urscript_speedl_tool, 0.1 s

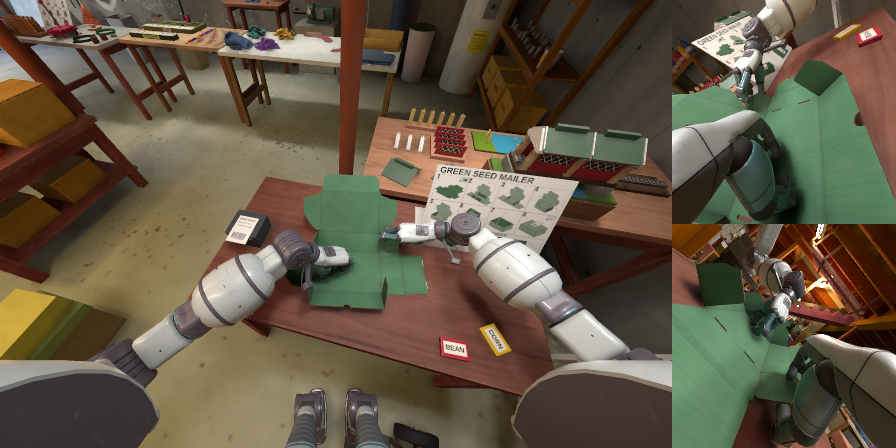R 201 715 448, -45 82 34, -89 -46 -7, 24, tips 24 27 133, 25 89 135, 9 55 93. L -2 746 331, 1 100 1, -91 1 -42, 9, tips 25 -38 130, 26 -81 132, 9 -54 89. Base. Head 0 54. Camera 744, 0 81 59, 100 0 0

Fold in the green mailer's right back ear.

speedl(in_tool([0.048, 0.080, -0.055, 0.00, 0.00, 0.00]), a=5) # right
rq_move(204) # right
set_thumb([0.000, 0.000, 0.000]) # right
set_index([0.000, 0.000, 0.000]) # right
set_middle([0.000, 0.000, 0.000]) # right
speedl(in_tool([0.000, 0.000, 0.000, 0.00, 0.00, 0.00]), a=5) # left
rq_move(224) # left
set_thumb([0.000, 0.000, 0.000]) # left
set_index([0.000, 0.000, 0.000]) # left
set_middle([0.000, 0.000, 0.010]) # left
set_base([0.000, 0.000, 0.00])
set_head([0.00, 0.00])
